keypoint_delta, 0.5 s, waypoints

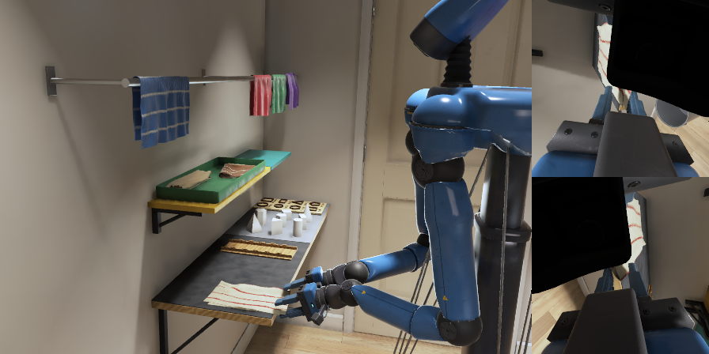R 89 695 1405, -90 39 18, -38 -92 10, 30. L 60 696 1302, -86 39 31, 38 92 -11, 30. Base. Camera 1468, 0 22 98, 100 -2 0

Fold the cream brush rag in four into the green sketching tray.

R491495502506506499505516499 L492495502504505500504515499 B500500500
